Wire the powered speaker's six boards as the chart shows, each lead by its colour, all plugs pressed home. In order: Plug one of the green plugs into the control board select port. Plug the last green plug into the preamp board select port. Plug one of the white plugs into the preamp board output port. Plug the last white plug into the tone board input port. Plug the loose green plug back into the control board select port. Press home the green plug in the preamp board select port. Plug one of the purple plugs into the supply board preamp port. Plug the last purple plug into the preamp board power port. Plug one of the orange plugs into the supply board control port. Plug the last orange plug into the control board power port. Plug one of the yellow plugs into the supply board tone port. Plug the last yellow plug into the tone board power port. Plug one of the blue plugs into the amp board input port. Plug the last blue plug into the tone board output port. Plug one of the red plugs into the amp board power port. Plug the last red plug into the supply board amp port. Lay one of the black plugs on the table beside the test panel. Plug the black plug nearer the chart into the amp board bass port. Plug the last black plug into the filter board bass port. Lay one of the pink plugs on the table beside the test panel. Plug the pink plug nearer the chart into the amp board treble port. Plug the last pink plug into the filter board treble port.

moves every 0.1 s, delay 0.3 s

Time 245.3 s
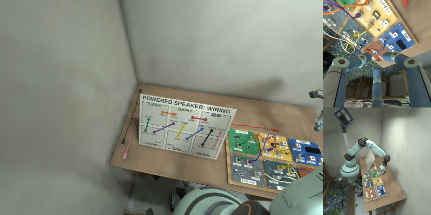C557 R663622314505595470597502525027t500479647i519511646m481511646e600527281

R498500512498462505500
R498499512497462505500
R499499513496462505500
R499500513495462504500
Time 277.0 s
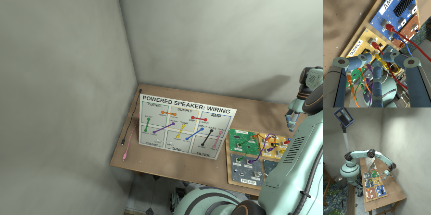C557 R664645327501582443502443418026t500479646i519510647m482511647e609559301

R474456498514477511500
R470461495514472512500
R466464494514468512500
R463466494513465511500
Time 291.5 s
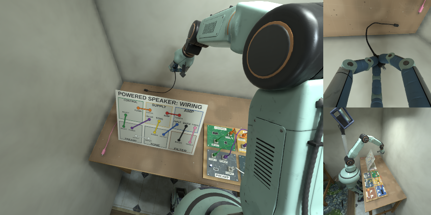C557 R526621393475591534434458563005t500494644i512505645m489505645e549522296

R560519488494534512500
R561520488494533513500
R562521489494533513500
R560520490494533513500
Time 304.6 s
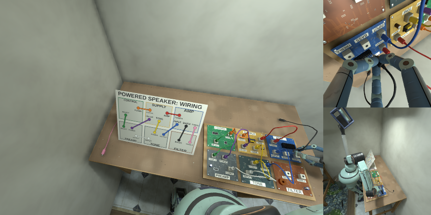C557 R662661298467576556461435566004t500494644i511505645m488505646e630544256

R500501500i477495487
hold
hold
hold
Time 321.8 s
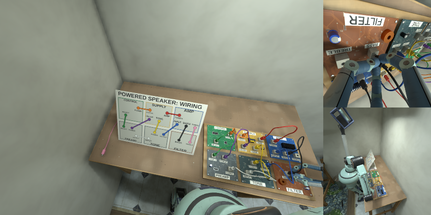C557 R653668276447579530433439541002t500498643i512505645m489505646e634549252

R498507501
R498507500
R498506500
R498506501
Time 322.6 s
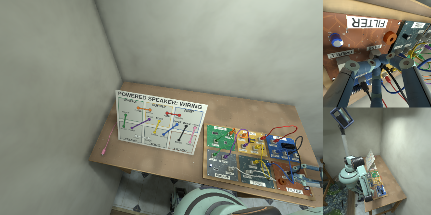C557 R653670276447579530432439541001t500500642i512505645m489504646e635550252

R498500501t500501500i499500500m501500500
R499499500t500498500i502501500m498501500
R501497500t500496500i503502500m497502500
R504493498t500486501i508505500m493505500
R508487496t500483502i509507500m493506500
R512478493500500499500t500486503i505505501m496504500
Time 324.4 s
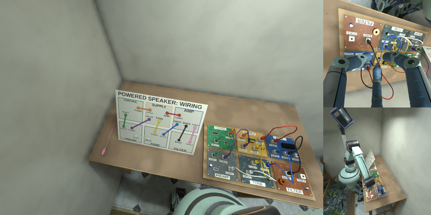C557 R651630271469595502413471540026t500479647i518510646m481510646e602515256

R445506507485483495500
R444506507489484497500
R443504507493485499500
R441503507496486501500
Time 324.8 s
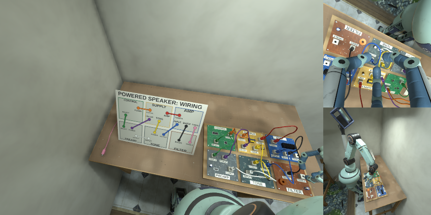C557 R628632273488594468402495520026t500479647i518510646m481510646e584509263

R441502506499487502500
R442502506501488503500
R442502505502488504500
R442501505502488504500
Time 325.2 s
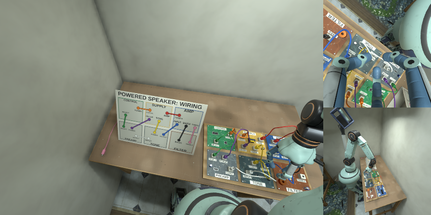C557 R603633276499590457400498498026t500479647i518510646m481510646e570505263

R442500506502488504500
R441499506502488504500
R442499506502489504500
R442500507501489504500
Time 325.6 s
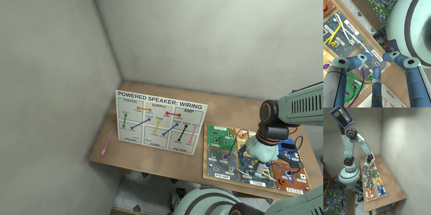C557 R578634278505591460403496478026t500479647i518510646m481510646e559502259

R442502508501488504500
R441501509501488504500
R441499508500488504500
R442499507500489504500
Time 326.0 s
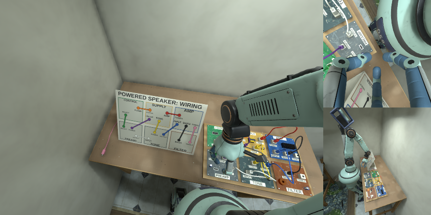C557 R553634281510592463409494460026t500479647i518510646m481510646e552502259

R441500507500489504500
R440500507500488504500
R439499507500488503500
R441500507500488503500
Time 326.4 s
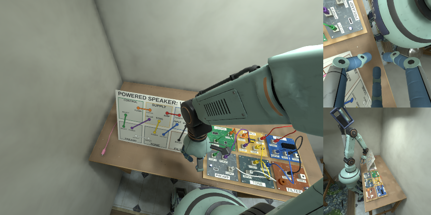C557 R528634284515593466418492443026t500479647i518510646m481510646e542504263

R442501507500488503500
R442501508500488503500
R441501508500488503500
R442503507502488503500
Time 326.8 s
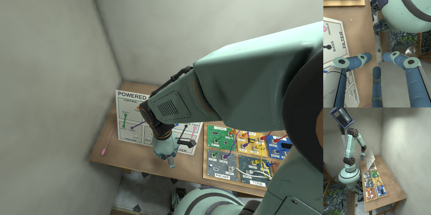C557 R502634287519594470431491428026t500479647i518510646m481510646e529508268

R443506506504487503500
R445512506507487504500
R446517506511487505500
R448522505515487505500
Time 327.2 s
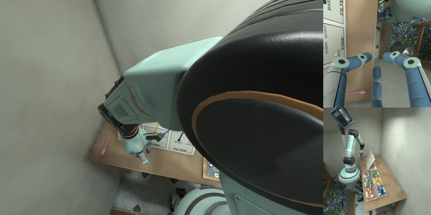C557 R478635289522595477446492416026t500479647i518510646m481510646e514515270

R450525504518487506500
R451525505520487505500
R450524506522487505500
R451526506523487504500
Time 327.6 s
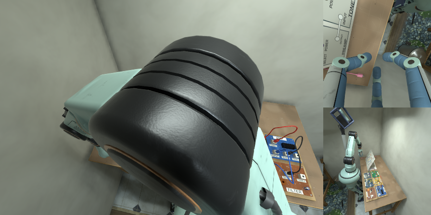C557 R454643292520598499465506406026t500479647i518510646m481510646e499523267

R456528505522488503500
R464531504519490503500
R472532503516492502500
R482530502511495501500
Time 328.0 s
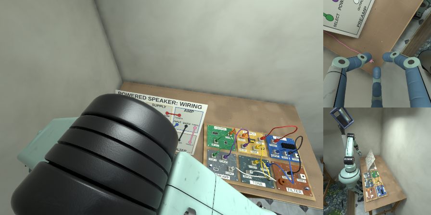C557 R433653295512594533483534408026t500479647i518510646m481510646e484535260

R491526501506498501500
R496519501503499501500
R498512502
hold
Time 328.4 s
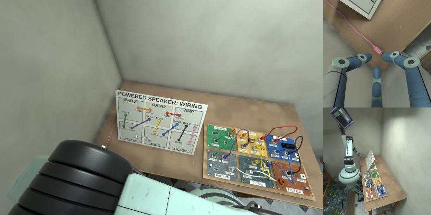C557 R423666296506586551491552415026t500479647i518510646m481510646e474547256

R501502501
hold
hold
R502508509500501500500
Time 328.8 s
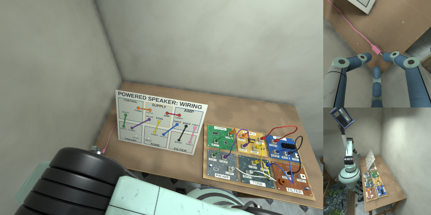C557 R422670296505585553491553416026t500479647i518510646m481510646e473550256

R503516518
R502517517500501500500
R501514511500501500500
R501510505
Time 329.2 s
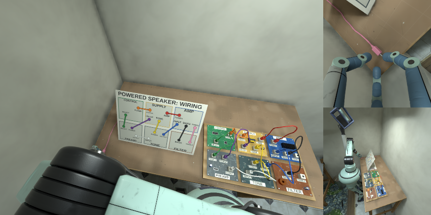C557 R422673299506585553491553416026t500479647i518510646m481510646e472552259

R501508502
R500505501
Rm501500501
Rm500501501
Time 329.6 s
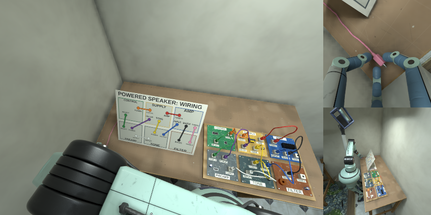C557 R423678303506585553490553416026t500479647i518510646m481510646e471557261

Ri501502501
Rt500505500i496499501m504499501
hold
R500502500t500505500i496499500m504499500
R500503500t500505500i495498500m505498500
R500503500t500505500i495499500m505499500
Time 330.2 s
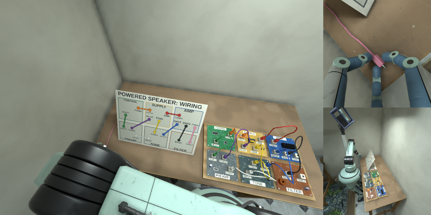C557 R423679303506585553490553416019t500483647i516508647m484508647e470557261

Rt500503500i498501500m502501500
R500503501t500503498i496500498m504500498
Rt500506496i492498495m508498495
Rt500505497i493498497m507498497
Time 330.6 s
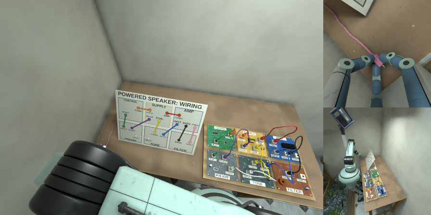C557 R423679303506585553490553416012t500486647i513506647m487506647e470557261

R500502500
hold
Ri493498497
Rt500505498i492498497m507498497
hold
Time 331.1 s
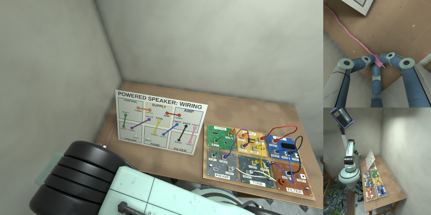C557 R423680303506585553490553416010t500488646i512505646m488505646e470557261

hold
R500499500t500507496i488496494m511496494
R500496501499500500500t500508496i487496493m512496493
R500490504498500501500i486495492m514495492
R501482507498499502500t500508496i485494491
R502474512496498503500i484494491m515494492
R502468517494497505500t500509495i483494490m516494491
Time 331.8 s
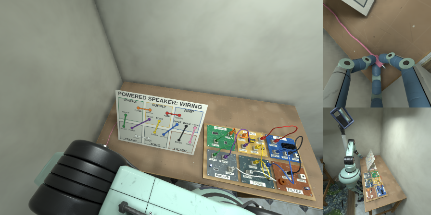C557 R423678304506585552490552415008t500489645i512505645m488505645e472555261

R503462524493497506500
R504457529492498507500
R506453532493500508500
R507451535495503508500
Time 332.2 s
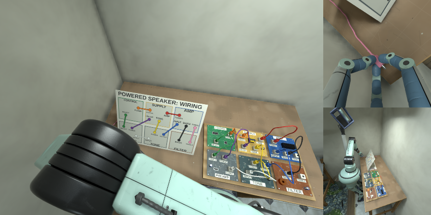C557 R424664311498589545490545411008t500489645i512505645m488505645e480543267

R506451537497506507500
R506453537498509506500
R506454539500511506500
R506454541502513505500
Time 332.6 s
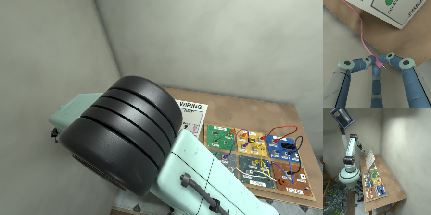C557 R426643326489592538481536409008t500489645i512505645m488505645e494531272

R505453541502515505500
R505454539502515505500i482495490m517494491
R510457539502515506500
R515462539501516507500
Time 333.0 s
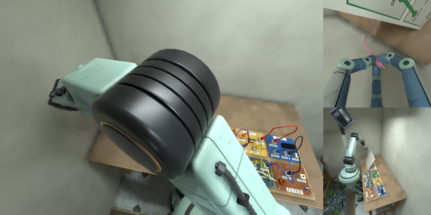C557 R428623343488590541461534414008t500489645i512505645m488505645e501527276

R522472538499516509500
R528480538497517510500
R535488538495518511500
R541495537493519513500
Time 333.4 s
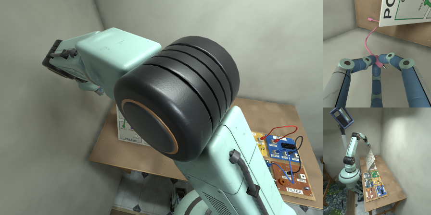C557 R435606361489589544439529426008t500489645i512505645m488505645e507525280

R547501537491520514500
R552506537489521514500
R555509534489522514500t500508496i481496490m518495491
R555511529489523513500
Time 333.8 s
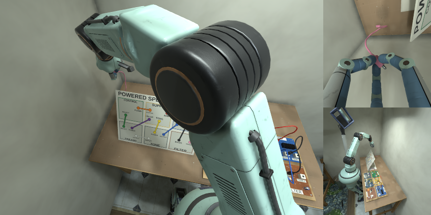C557 R453603377484591538416508446008t500489645i512505645m488505645e516525287

R556511522490525512500
R555513515490526512500
R556515508491528511500
R558517502492531510500
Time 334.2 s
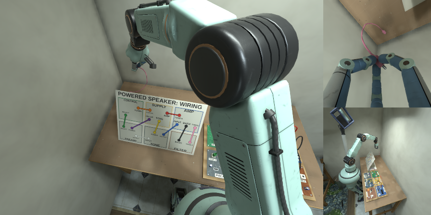C557 R477608389477593530404483479008t500490645i511505645m488505645e528526295

R560516495493533510500
R561516491493533510500t500504498i480496489m520495489
R560518489494533510500t500501500
R560520488494534511500
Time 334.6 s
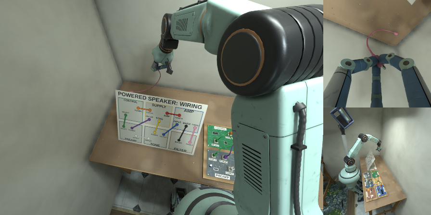C557 R502615391475592530410466527005t500494643i511505645m488505645e540523295

R560520487493534511500
R560519487493534511500m520496488
R559520488494533512500t500501500i479496488
R559521489494533512500t500500501
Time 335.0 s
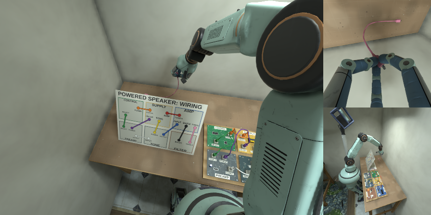C557 R529623386475591534442458570005t500494643i511505645m488505645e551519292

R561521489494533512500i480497489m520497489
R560519489494533513500t500499500
R558518488494533513500
R557518487494533513500t500499500
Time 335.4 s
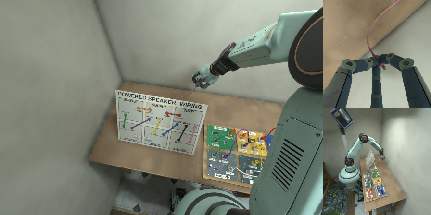C557 R555632381476589538493459591005t500494644i511505645m488505645e561519292

R557518488494532514500t500499501
R558519488494532515500i479497489
R559519489493532515500t500499501
R558519491491531516500m521497489
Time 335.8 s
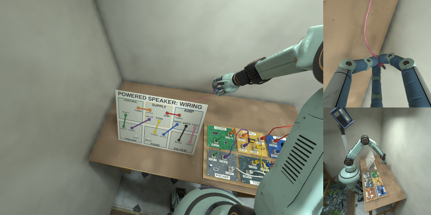C557 R581640376477588541545472585005t500493643i512505645m488505645e574522293

R558520490489530517500t500499501
R557520490487529517500m521498489
R555521492484528517500i479497488
R553523494483528517500t500499500
